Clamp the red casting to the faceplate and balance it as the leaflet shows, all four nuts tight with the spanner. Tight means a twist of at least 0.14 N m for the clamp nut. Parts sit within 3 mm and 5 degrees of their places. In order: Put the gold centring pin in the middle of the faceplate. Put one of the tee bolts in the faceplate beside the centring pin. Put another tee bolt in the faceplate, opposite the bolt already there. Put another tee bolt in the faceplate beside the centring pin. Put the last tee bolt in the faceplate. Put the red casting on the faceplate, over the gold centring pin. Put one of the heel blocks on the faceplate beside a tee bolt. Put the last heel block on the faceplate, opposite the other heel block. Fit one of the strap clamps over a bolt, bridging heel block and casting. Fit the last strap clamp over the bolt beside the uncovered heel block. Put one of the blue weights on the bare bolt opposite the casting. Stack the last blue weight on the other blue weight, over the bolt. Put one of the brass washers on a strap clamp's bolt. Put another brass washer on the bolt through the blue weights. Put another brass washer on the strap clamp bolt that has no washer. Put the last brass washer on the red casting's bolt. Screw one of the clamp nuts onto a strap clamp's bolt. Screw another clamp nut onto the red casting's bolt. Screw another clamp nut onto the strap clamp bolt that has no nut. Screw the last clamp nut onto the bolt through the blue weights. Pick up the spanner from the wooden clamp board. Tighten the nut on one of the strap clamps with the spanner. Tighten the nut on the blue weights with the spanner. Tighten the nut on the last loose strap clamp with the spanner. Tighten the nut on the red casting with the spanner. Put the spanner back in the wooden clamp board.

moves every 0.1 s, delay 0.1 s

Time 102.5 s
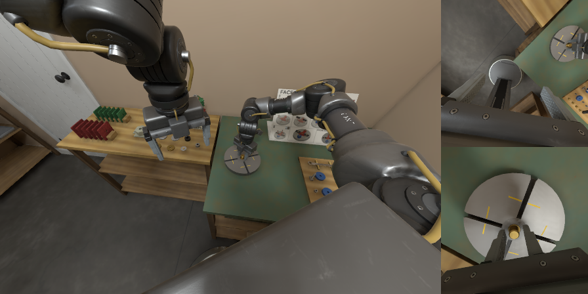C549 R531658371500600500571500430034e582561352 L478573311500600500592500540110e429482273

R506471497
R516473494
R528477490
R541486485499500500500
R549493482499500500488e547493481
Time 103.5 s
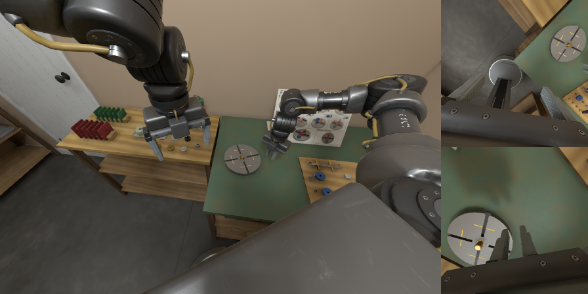C549 R563644359500600500572500430022e614552338 L478573311500600500592500540110e429482273

R554500480
R554500480
R554499480
R554499481
R554500481
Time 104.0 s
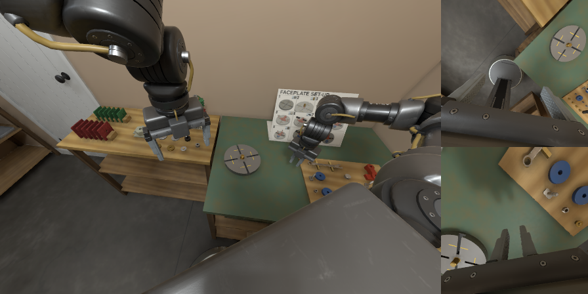C549 R592644349500600500572500431022e635553317 L478573311500600500592500540110e429482273

R551501481500499500500
R547503482
R534509487
R520514493
R508512498
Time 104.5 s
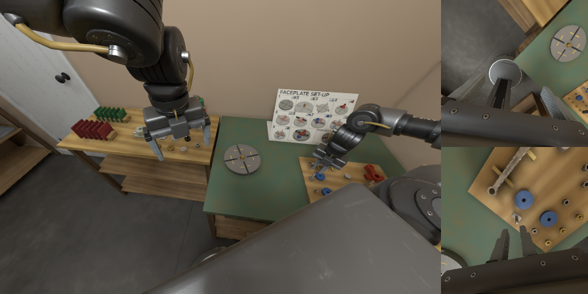C549 R614647341500600500573500431022e646553297 L478573311500600500592500540110e428482274

hold
hold
hold
hold
hold
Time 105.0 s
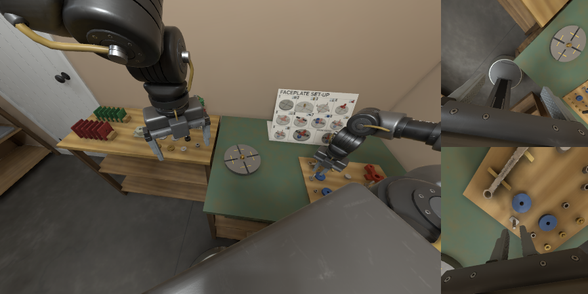C549 R615649340500600500573500431022e647554296 L478573311500600500592500540110e429482273

hold
R498499500
hold
hold
R500500500
hold
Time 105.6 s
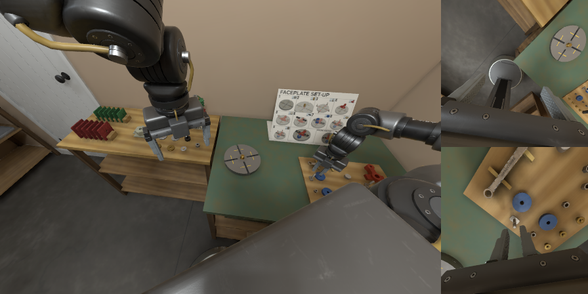C549 R615649340500600500573500431022e647554296 L478573311500600500592500540110e429482273

hold
R500507500
R500515500
R500521500
R500523500
R500519500
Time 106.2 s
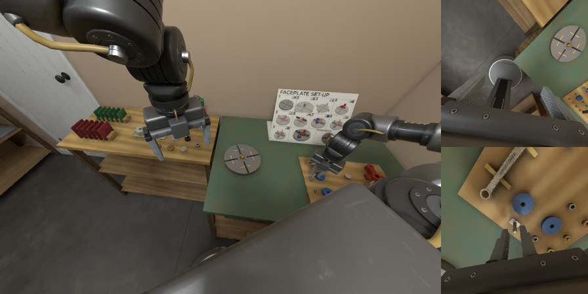C549 R615655341500600500573500431022e646554298 L478573311500600500592500540110e429482273

R500514500
R500507499
hold
hold
R500500500500500500478
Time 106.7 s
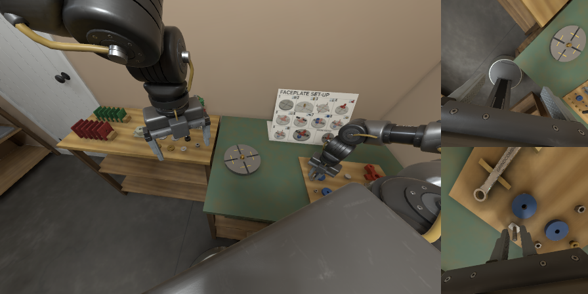C549 R615660340500600500573500431022e645555301 L478573311500600500592500540110e429482273

hold
hold
hold
hold
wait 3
R500491500
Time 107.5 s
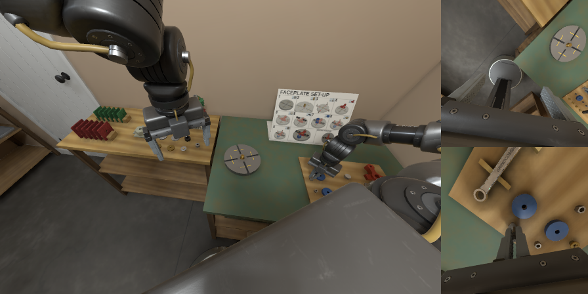C549 R615660340500600500573500431007e644555301 L478573311500600500592500540110e429482273

R499482500
R492476500500499500500
R483476500500498500500
R467483500500496500500
R454492501499494500500
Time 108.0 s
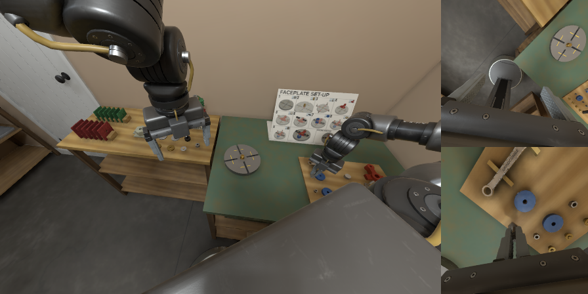C549 R612652341500600500573500432007e645554299 L478573311500600500592500540110e428482274

R445499501499492500500
R443500501500492500500e474500544
R443500500500492500500e469498546
R444499501500492500500
R443500500500492500500
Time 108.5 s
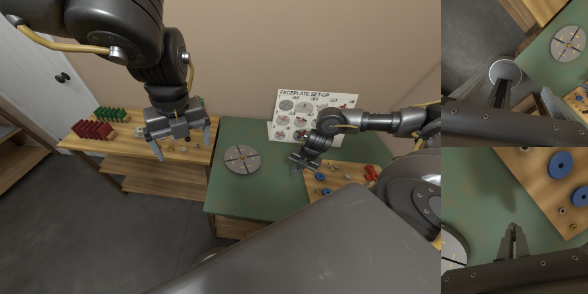C549 R587650341500600500581500442007e635554317 L478574311500600500592500540110e429482273

R442500501500492500500
R443500500500492500500
R444499501500492501500e450498538
R444499501500492501500
R445501501500492500500
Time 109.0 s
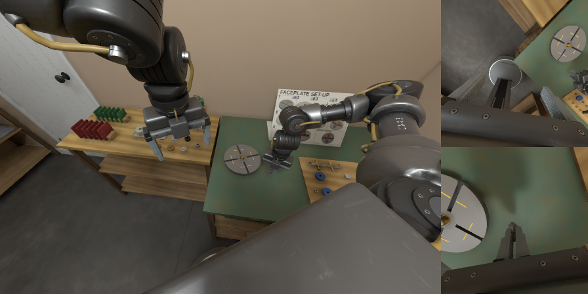C549 R559650341501600500588500453007e612554338 L478573311500600500592500540110e429482273

R454510500499494500500
R464519500500496500500
R480522500500498501500
R493520500
R500512500
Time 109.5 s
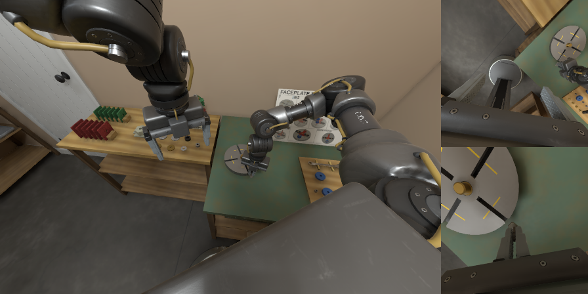C549 R539655342501600500592499461007e591559349 L478573311500600500592500540110e429482273

hold
R500500499
hold
hold
hold
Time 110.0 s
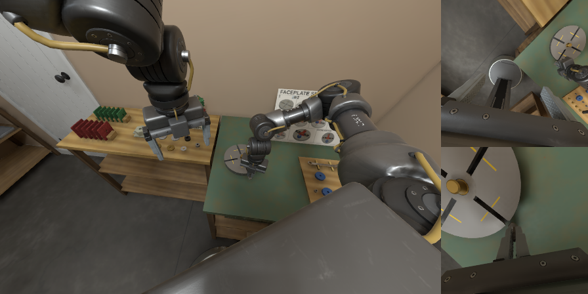C549 R538659342500600500592500462007e591561349 L478573311500600500592500540110e429482273

hold
R501500500
hold
hold
hold
hold
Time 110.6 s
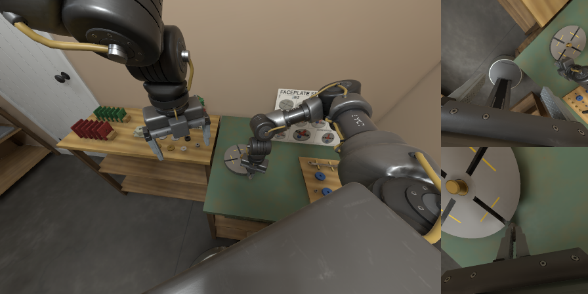C549 R538659342500600500592500462007e591561349 L478573311500600500592500540110e429482273

R500500502
R500500504500499500500
R499500504
R499500504
R499501503
hold
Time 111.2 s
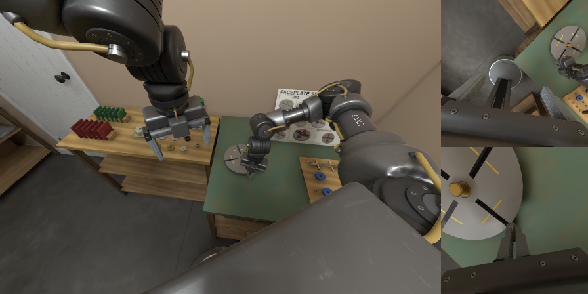C549 R538659343500600500593500463007e591561349 L478573311500600500592500540110e429482273

R500502501
hold
R500502500
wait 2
R500502501
R500501502
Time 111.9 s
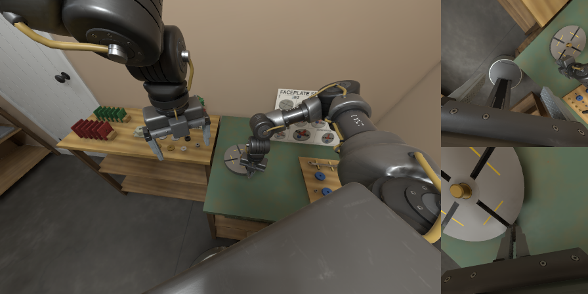C549 R538660344500600500593500463007e591561349 L478573311500600500592500540110e429482273

R499501503
R499501504
R499501505
R499501506
R498501506
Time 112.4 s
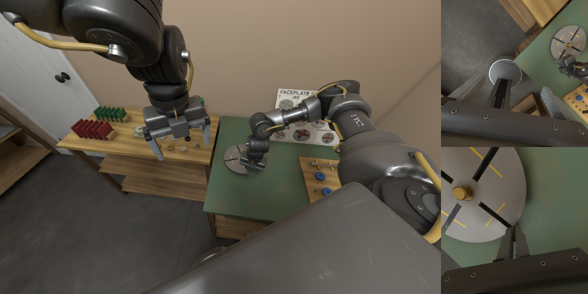C549 R538660345500600500593500463007e591561349 L478573311500600500592500540110e429482273

R498501506
R498501506
R499501506
R499501506
R499501506
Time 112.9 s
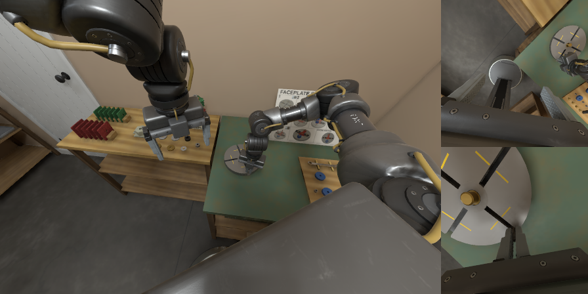C549 R537660348500600500593500462007e590561350 L478573311500600500592500540110e429482273

R498500507
R498500507
R499500506
R499500505
R499500505
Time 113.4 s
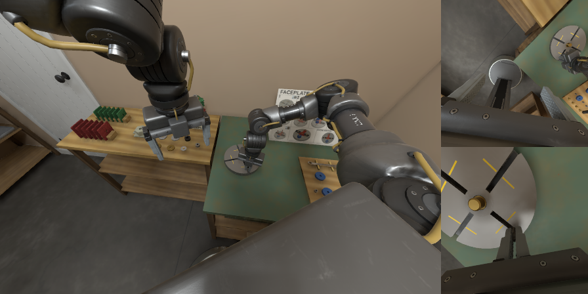C549 R536660351500600500593500463007e589561350 L478573311500600500592500540110e429482273

R499500506
R499500506
R498500506
R499500506
R499500506
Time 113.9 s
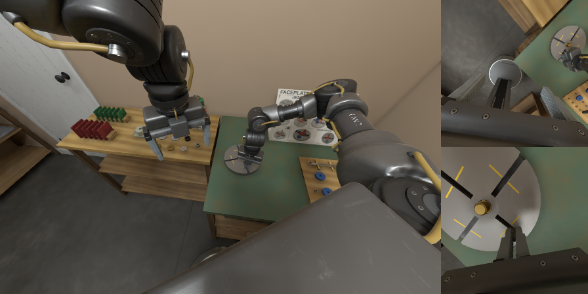C549 R536660354500600500593500463007e588561350 L478573311500600500592500540110e429482273

R499500505
R499500505
R499500504
Re497497501
R500500501501499500515
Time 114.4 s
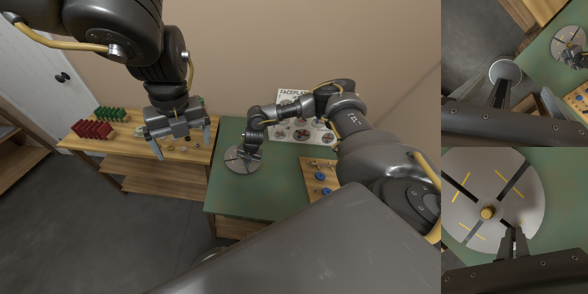C549 R535660356500600500593500462007e587561350 L478573311500600500592500540110e429482273

R500500501
hold
hold
hold
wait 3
R500493500
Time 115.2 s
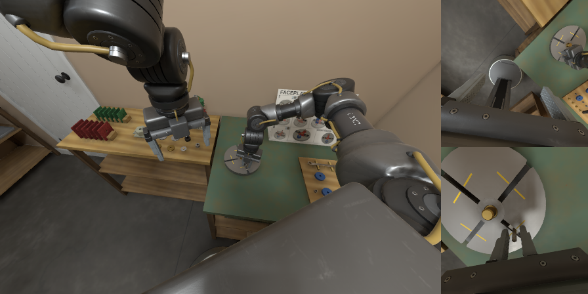C549 R535660357500600500593500463022e587560351 L478574311500600500592500540110e429482273

R500486500499500499500
R500479500
R500475499
R504472498500502500500
R512472496500503500500
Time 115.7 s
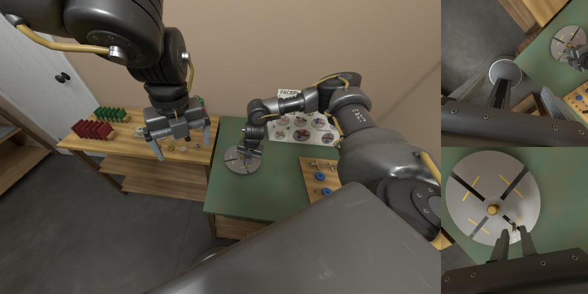C549 R535652357501600500593499463022e588556351 L478574311500600500592500540110e429482273

R528480492500505500500
R543489487500507500500
R554496484500510500500
R557499483500510500500e554498470
R557500483500510500500e553498465
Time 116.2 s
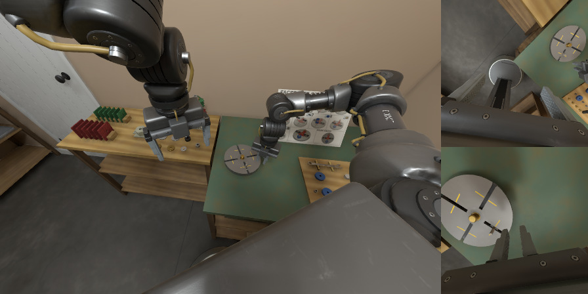C549 R550644352500600500589500454022e604551344 L478574311500600500592500540110e429482273

R556500483500510500500
R556500483499510500500
R556500483499510500500
R556500484500510500500
R556500484500510499500
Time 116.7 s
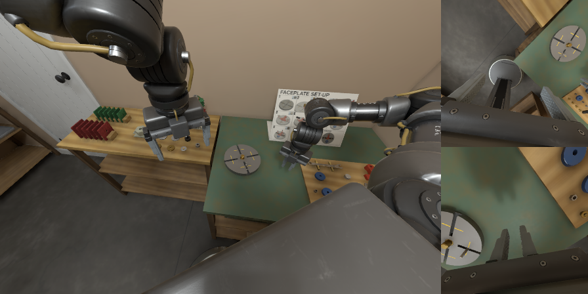C549 R581644343500600499578500438022e630552323 L478573311500600500592500540110e429482273

R556500483500510499500
R556499483500510499500
R556500483500510500500
R556500483500510500500
R556501483500511500500e517497452
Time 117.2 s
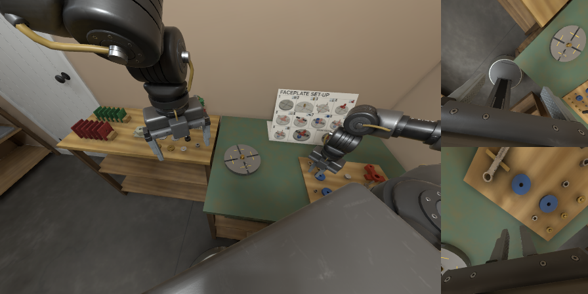C549 R609644335500600500567500425022e646554297 L478573311500600500592500540110e429482273

R557500483500511499500e513490457
R557499484500510499500e510488462
R557499484500510499500
R556499484500510500500
R556500484500510500500
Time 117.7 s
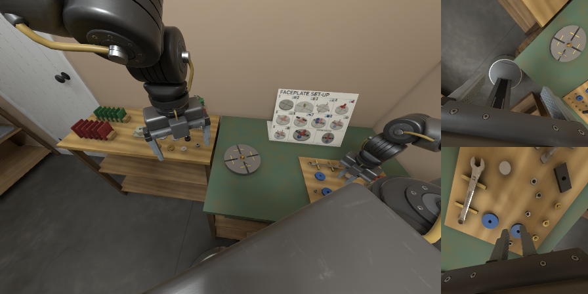C549 R635644327500600499554499416022e652550276 L478573311500600500592500540110e429482273

R556500483500510500500
R556500483500510499500e502498482
R556500483500510499500e501501487
R555500484501510499500
R554500484500510499500
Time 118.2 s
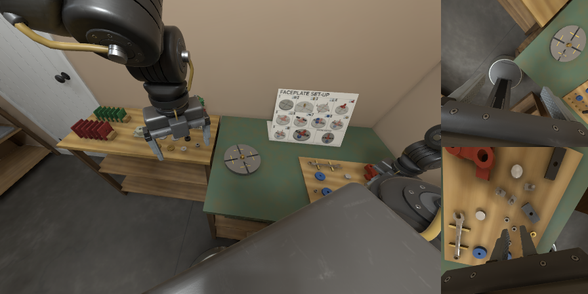C549 R665644318500600499537499407022e653548266 L478573311500600500592500540110e429482273

R549502486500509499500
R536509490500507500500
R522514494500504500500
R509511498500502499500
R502505499
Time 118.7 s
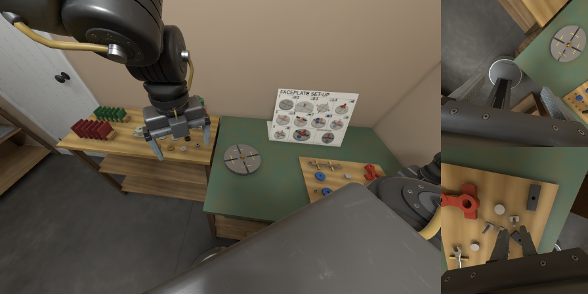C549 R683647313499600500525500403022e653549268 L478573311500600500592500540110e428482273

hold
hold
hold
hold
hold
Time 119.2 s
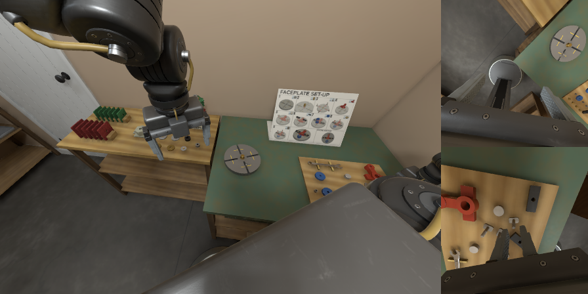C549 R684649313500600500525499403022e653550268 L478573311500600500592500540110e429482273

R499500501
hold
hold
hold
R500507500
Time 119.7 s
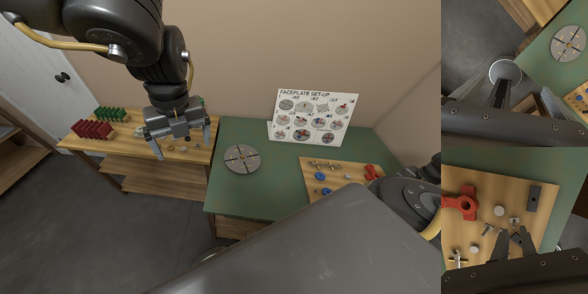C549 R684649313500600500525499403022e653550269 L478573311500600500592500540110e429482273

R500515500
R500521500
R500522500
R499519500
R500514500
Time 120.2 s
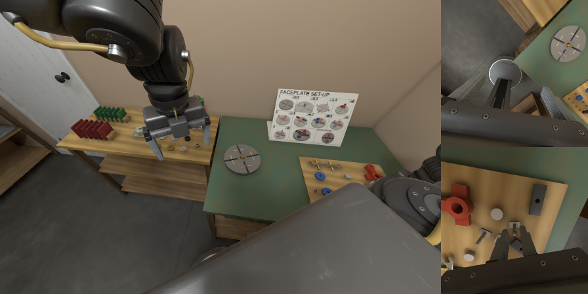C549 R684656313500600499525499403022e653553271 L478573311500600500592500540110e429482273

hold
hold
R499500499
R499500499500500500478
hold
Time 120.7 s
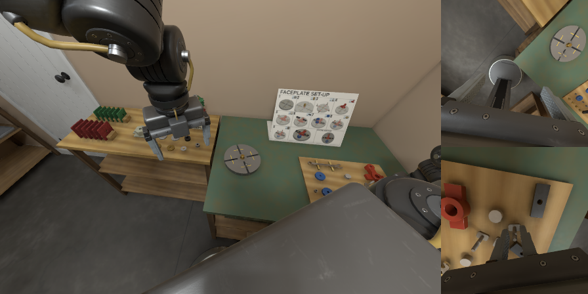C549 R684660313500600499525499403022e653554273 L478573311500600500592500540110e429482273

hold
hold
hold
hold
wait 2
R500489500e501499494
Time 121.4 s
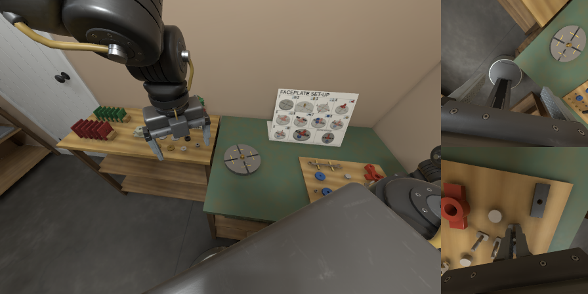C549 R684660313500600499525499403007e653554273 L478573311500600500592500540110e429482273

R500477500501500501500
R500467500
R499462500
R493464503
R484471508
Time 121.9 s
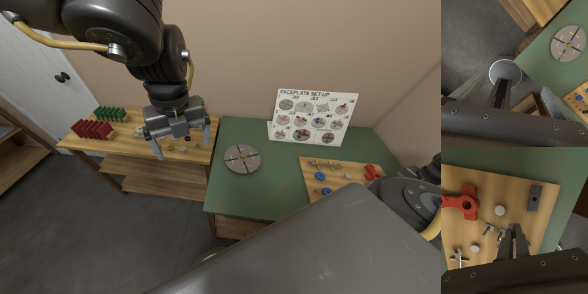C549 R683646313500600501525501403007e653550268 L478573311500600500592500540110e429482273

R469483517499499500500
R457493524500498500500
R449498528500498500500e499498512
R447500528500498500500
R447500527
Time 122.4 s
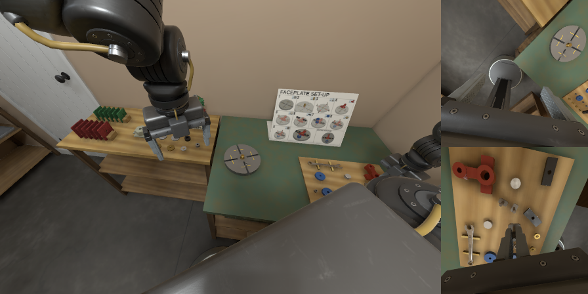C549 R665641323500600500527500404007e653547268 L478573311500600500592500540110e429483273

R448500528500498500500
R448499528
R447500528500498501500
R448500527500498501500
R447500528
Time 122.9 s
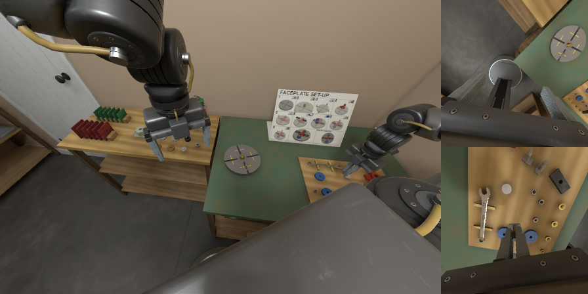C549 R639641337500600500530500405007e651548281 L478574311500600500592500540110e429483274

R448500528500498500500
R447500528
R448500528500498500500
R447499529500498501500
R448499528
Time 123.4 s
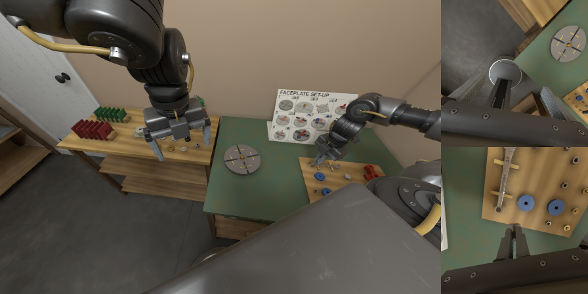C549 R613641351500600500533500406007e644552301 L478574311500600500592500540110e429483274

R448499528500498500500
R448500527
R448500527500498500500
R448500528e463498542
R448500528500498500500e459490541
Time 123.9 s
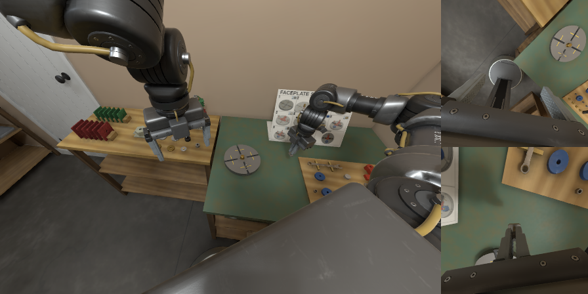C549 R587641365499600500536500407007e630556323 L478574311500600500592500540110e429483274

R448498529501498500500e456484540
R448499527e452485537 Le500499499
R449499527500498500500e451487533
R448499528500498500500e448494530
R448499529501498500500e447498526
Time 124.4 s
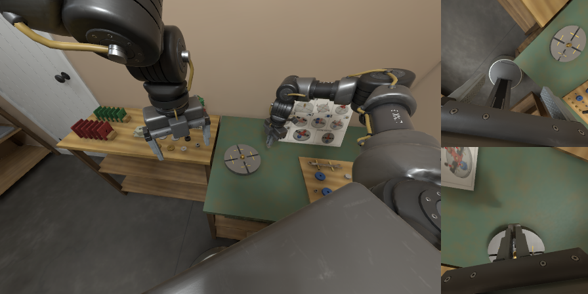C549 R565641378500600500538500408007e608550342 L478573311500600500592500540110e429482273

R448500528501498500500
R448500527
R448502527500498500500
R450509526
R455519524
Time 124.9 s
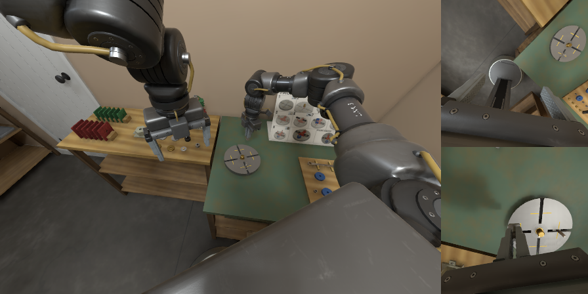C549 R536642393500600500541500409007e580551353 L478574311500600500592500540110e429482273

R467532518501499500500
R481540511
R493537504
R499528501
R501514500
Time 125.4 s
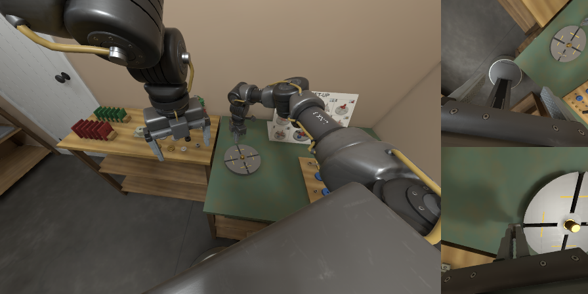C549 R524656399500600500542500409007e558562355 L478574311500600500592500540110e429482273

hold
hold
hold
hold
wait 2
R501499499
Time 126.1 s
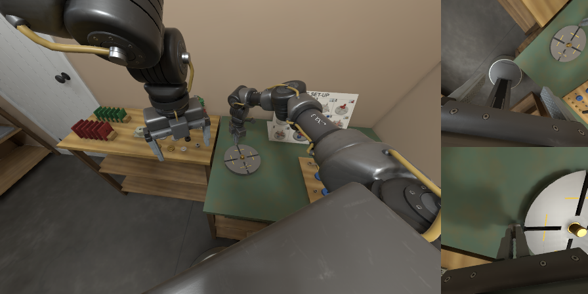C549 R524660400500600500542500409007e556564354 L478574311500600500592500540110e429482273

hold
hold
R500500500
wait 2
R500500499
R500500498
